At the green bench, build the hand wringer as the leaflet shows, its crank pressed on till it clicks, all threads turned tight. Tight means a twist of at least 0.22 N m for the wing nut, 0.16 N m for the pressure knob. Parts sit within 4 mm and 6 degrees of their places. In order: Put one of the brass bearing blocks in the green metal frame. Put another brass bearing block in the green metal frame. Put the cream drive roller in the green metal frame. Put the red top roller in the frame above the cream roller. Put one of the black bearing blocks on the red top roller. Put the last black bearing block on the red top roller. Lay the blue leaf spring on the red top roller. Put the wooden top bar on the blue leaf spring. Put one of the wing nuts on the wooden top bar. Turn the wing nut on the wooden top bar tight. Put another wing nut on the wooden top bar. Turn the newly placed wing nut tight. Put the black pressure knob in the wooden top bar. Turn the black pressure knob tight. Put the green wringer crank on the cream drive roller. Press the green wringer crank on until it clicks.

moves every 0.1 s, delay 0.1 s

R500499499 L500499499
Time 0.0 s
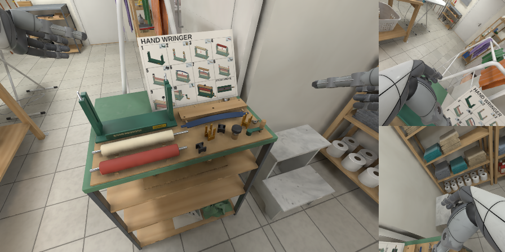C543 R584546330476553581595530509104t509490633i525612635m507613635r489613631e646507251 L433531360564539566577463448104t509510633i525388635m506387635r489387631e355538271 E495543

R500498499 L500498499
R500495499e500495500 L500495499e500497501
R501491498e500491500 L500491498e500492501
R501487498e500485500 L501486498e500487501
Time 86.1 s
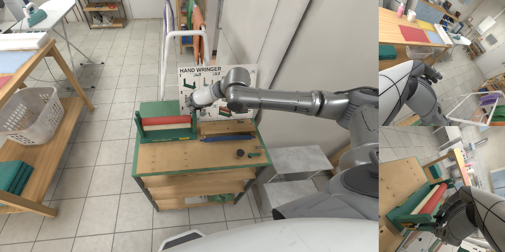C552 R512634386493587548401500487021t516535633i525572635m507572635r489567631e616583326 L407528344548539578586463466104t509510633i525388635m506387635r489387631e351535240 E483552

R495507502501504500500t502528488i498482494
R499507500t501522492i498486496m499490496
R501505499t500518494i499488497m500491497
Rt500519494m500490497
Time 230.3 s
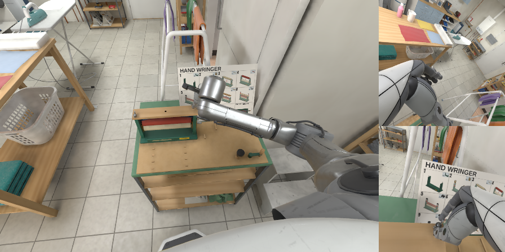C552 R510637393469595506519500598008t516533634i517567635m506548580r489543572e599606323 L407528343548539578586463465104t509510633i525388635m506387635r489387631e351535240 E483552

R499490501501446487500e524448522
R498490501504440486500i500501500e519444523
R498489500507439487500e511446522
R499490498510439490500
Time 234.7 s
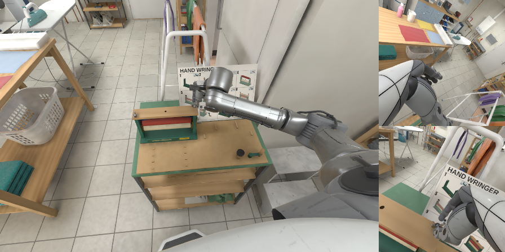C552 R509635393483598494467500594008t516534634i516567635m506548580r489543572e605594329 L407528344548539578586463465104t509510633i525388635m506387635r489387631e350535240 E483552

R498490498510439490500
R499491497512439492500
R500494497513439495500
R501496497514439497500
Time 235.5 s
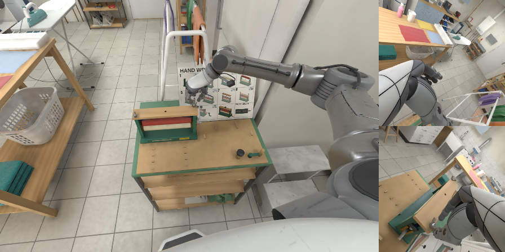C552 R510633393493598520406500465008t516534634i517568635m506548580r489543572e603573339 L407528343548539578586463466104t509510633i525388635m506387635r489387631e351535240 E483552

R504499500509439512500
R503500501507440513500
R502504501504449512500
R501507501502463508500
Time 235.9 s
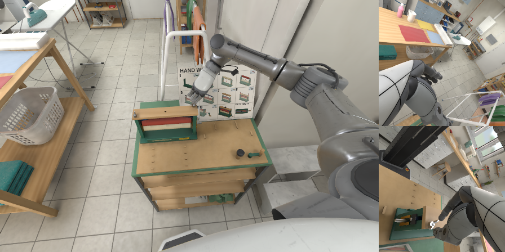C552 R510633393458590512473500404008t516534634i517568635m506548580r489543572e586577345 L407528343548539578586463466104t509510633i525388635m506387635r489387631e351535240 E483552

R500510499500489501500
R499511496499514495500e507503497
R499507495498537490500e530502490
R499502496496552488500e540500486
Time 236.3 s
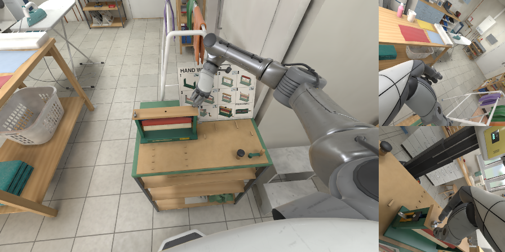C552 R510637392455589506485500401008t516534634i517568635m506548580r489543572e584578345 L407528343548539578586463465104t509510633i525388635m506387635r489387631e351535239 E483552

R498498497493559489500e539497485
R497498498490561490500
R496498499488560493500i499499500
R496498500487559496500
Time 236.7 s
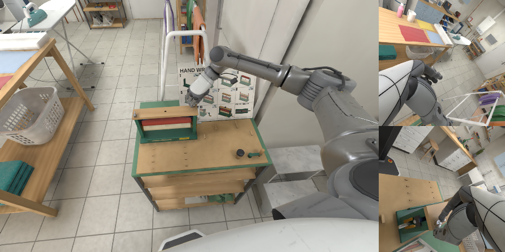C552 R510638393485597521420501440009t516533634i517569635m506548580r489543572e598577340 L407528343548539578586463465104t509510633i525388635m506387635r489387631e350535240 E483552

R498498501487559499500
R499498502487559502500t500501500i500499500
R501499502487559505500
R502499502488560507500
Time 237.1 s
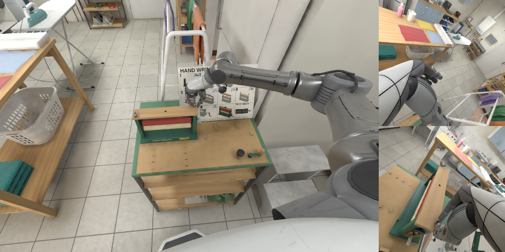C552 R510638393502600506402501519008t516533634i516568635m506547580r489543572e605577337 L407528344548539578586463465104t509510633i525388635m506387635r489387631e351535240 E483552

R503500501490561510500
R503500501492561512500
R504500499494561514500
R505501498497561515500
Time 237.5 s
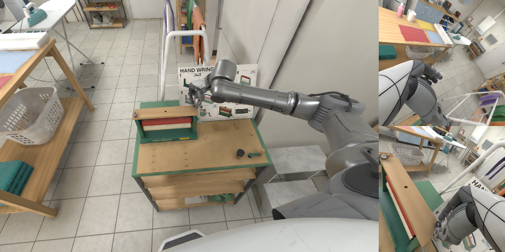C552 R510637393488599492449500586008t516534634i517568636m506547580r489543572e606591329 L407528343548539578586463465104t509510633i525388635m506387635r489387631e351535240 E483552

R504501497500553513500
R503501497501542509500
R502500498501526505500
Ri499500500
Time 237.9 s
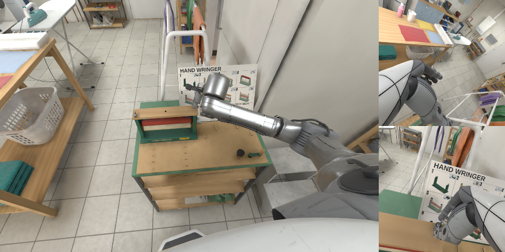C552 R510637393467594508524501597008t516534634i517567636m506547580r489543572e596612320 L407528344548539578586463465104t509510633i525388635m506387635r489387631e351535240 E483552

R502500499
hold
hold
hold
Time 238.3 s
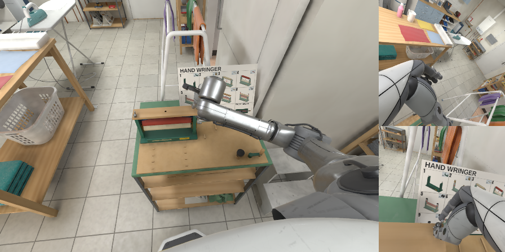C552 R510638393467594510529500596008t516534634i516568636m506547580r489543572e595612320 L407528344548539578586463465104t509510633i525388635m506387635r489387631e351535240 E483552

R501497500500489497500i499499500
R501494501499475494500t500503499i500496499r500500499e518474512
R500491501500458490500t500501500i500498500r500500499e526458519
R499491501501446487500r499500500
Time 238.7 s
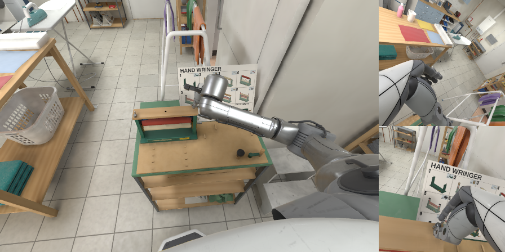C552 R510637393472596502506500600005t516535634i517566635m506547580r489543571e601604324 L407528343548539578586463465104t509510633i525388635m506387635r489387631e351535240 E483552

R498490501504440486500r500500501
R498489500507439487500
R498490498509439490500
R499492497511439492500
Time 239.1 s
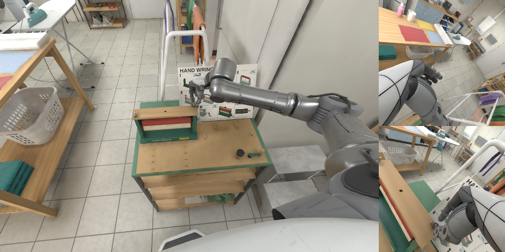C552 R510634393493600494438500579006t516535634i517566636m506547580r489543572e606587331 L407528344548539578586463466104t509510633i525388635m506387635r489387631e350535240 E483552

R500494497513440495500
R501496497514441498500
R502498497513442501500
R502498497513442503500
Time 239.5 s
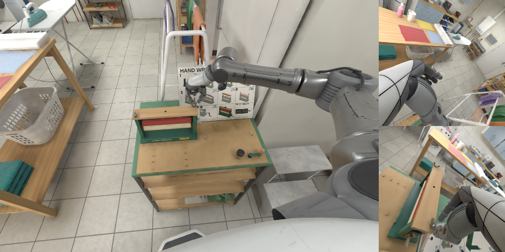C552 R510633393501599511400501506006t516534634i517566636m506547580r489543572e606573337 L407528343548539578586463465104t509510633i525388635m506387635r489387631e351535240 E483552

R502499497512441506500
R503499498511440509500
R504500499509438512500
R504500501507439513500
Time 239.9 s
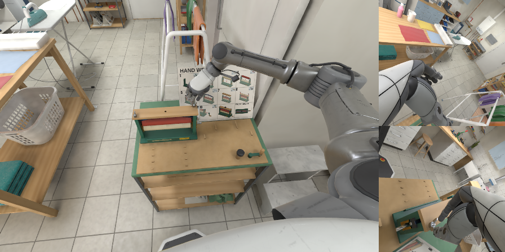C552 R510633393479595522428500431006t516534634i517566636m506547580r489543572e599574341 L407528343548539578586463466104t509510633i525388635m506387635r489387631e351535240 E483552

R502503501504448512500
R500507501502461509500
R500511499500485503500
R499512497499509496500
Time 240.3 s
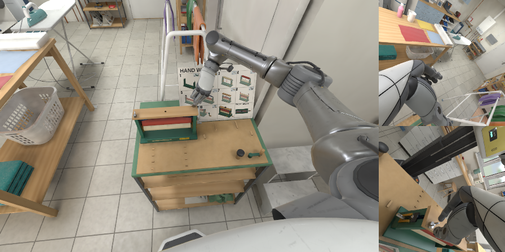C552 R511634393452588504491500400006t516534634i517566636m506547580r489543572e582577346 L407528343548539578586463466104t509510633i525388635m506387635r489387631e351535239 E483552

R500508496499530491500e524503492
R499502495497543489500e536498488
R499498496495550489500t500501500
R497498497493552491500
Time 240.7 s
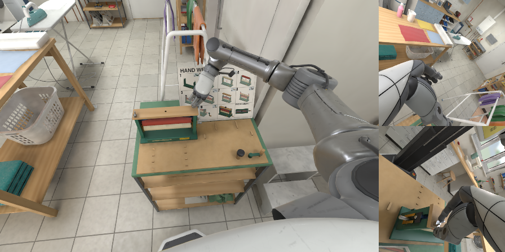C552 R510638392465592515461500408007t516534635i517566636m506547580r489543572e590578343 L407528343548539578586463465104t509510633i525388635m506387635r489387631e351535239 E483552

R496498498491552493500
R496498499490551494500t500502499
R497499500489551496500
R498499501489551499500t500502499i500499499
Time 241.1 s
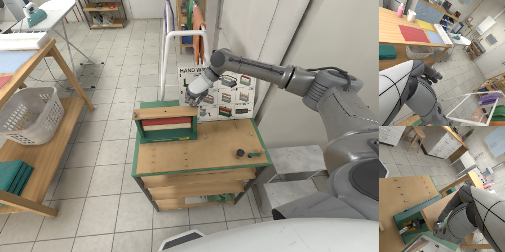C552 R510638393492598520410501457007t516534635i517567636m506547580r489543572e601576339 L407528343548539578586463465104t509510633i525388635m506387635r489387631e350535240 E483552

R499499501490544501500t500502500e510501494
R500499501493534502500
R501499501494527502500t501503500
R501499501495525502500
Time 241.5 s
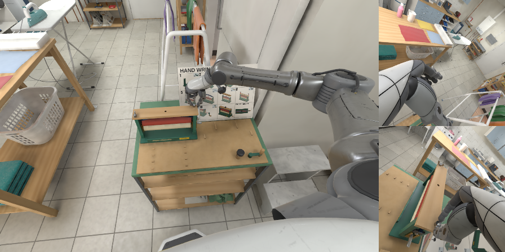C552 R510638393501600506402500522008t516533635i517566635m506548580r489543572e606577336 L407528344548539578586463465104t509510633i525388635m506387635r489387631e351535240 E483552

R501499501495525502500t501504499
R502499501495525503500
R502499501495525504500t501505499
R502499501496525504500
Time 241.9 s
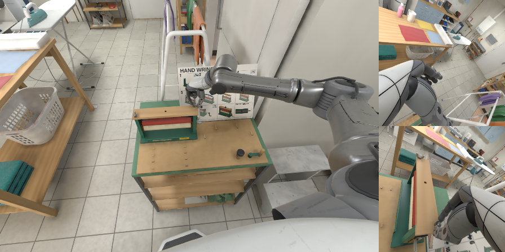C552 R510637393499600498413500550008t516533635i517567635m506547580r489543572e607580334 L407528344548539578586463465104t509510633i525388635m506387635r489387631e351535240 E483552

R503499501496525504500t501506499
R503499501496525504500t501507498i498499500
R503500501496525504500
R503500501497525504500t502508498i498498500
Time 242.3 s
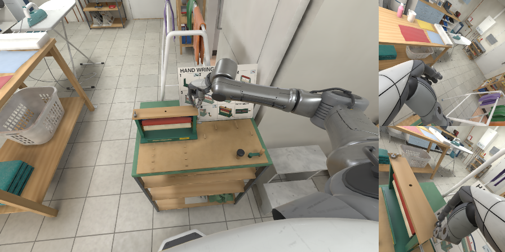C552 R510637393491599493439500579009t515532635i517567636m506547580r489543572e607589330 L407528344548539578586463465104t509510633i525388635m506387635r489387631e351535240 E483552

R504499501498518503500t502509498
Rt502510497
R503500501500503500500t502511497i498498499
Rt502512497
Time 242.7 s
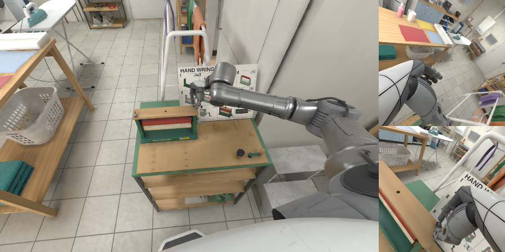C552 R510637393485599493455500589010t515531635i517566636m506547580r489543572e606593329 L407528344548539578586463465104t509510633i525388635m506387635r489387631e351535240 E483552

Rt503513497
Rt503514497
hold
R503499501500499499500t503515496
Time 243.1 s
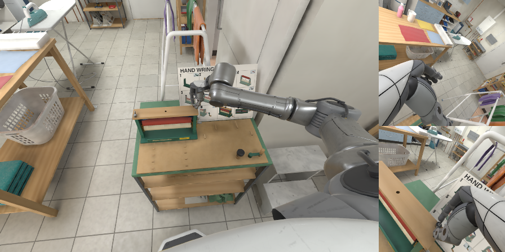C552 R509637393485599493455500590010t515531635i517566636m506547580r489543572e606593329 L407528344548539578586463465104t509510633i525388635m506387635r489387631e351535240 E483552

R503499501500497499500t503516496i498498499
R503496501501494498500
R503493501501492498500i498499499
R502487502501491498500t503513496i498500499
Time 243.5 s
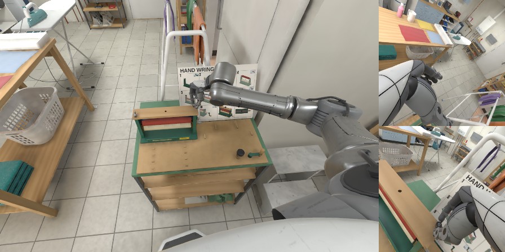C552 R510637393487599493451500587008t516533635i516567636m506547580r489543572e606592329 L407528344548539578586463465104t509510633i525388635m506387635r489387631e351535240 E483552

R502481502501492498500
R502480500501495499500t502509496
R501485498501497499500t499494501i499502500
R500491498t498489503
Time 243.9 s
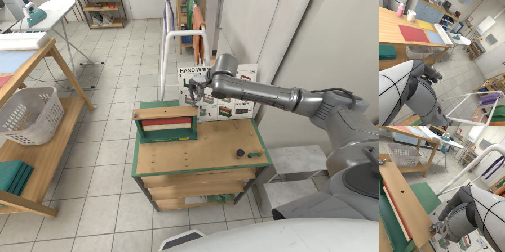C552 R510632393490599493442500581000t518545631i517567635m506548580r489543572e607586331 L407528343548539578586463465104t509510633i525388635m506387635r489387631e351535240 E483552

R500495499t498489503i500502500
hold
hold
R506499494500499500500t499497501i499502501
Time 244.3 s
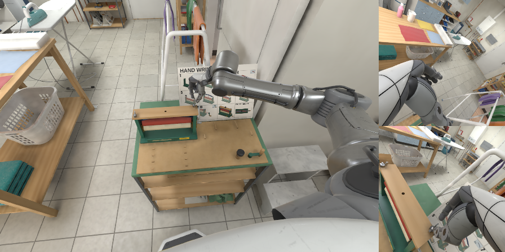C552 R510629393491599493441500581008t516534634i517568635m506548580r489543572e607585332 L407528343548539578586463465104t509510633i525388635m506387635r489387631e351535240 E483552

R514499487500498500500t499494500i499506500
R526499478501496499500t499492500i500509500
R535499471502494499500t499490500i500511500e535484479
R541499466502493498500t499491500i500510500
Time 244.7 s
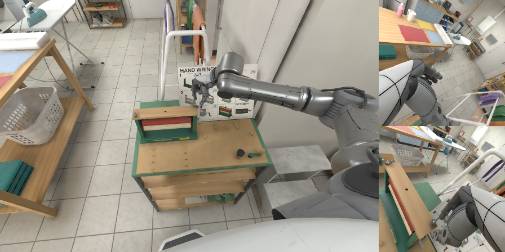C552 R515629388492599494439500579016t515528634i516573635m506548580r489543572e614583328 L407528343548539578586463465104t509510633i525388635m506387635r489387631e351535239 E483552

R544500463501492498500
R545500462501492498500
R545501462501492498500
R543505464501492498500
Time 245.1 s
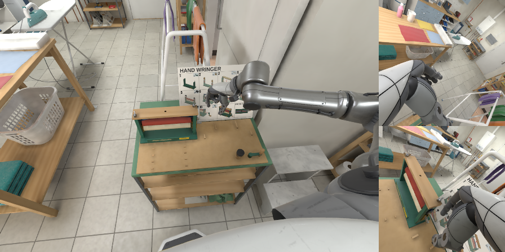C552 R532629375495600496431499572029t513520634i517583635m506547580r489543572e630573315 L407528344548539578586463465104t509510633i525388635m506387635r489387631e350535240 E483552

R540512466501493498500
R535524470500494498500
R530535474500494499500
R526543478500495499500
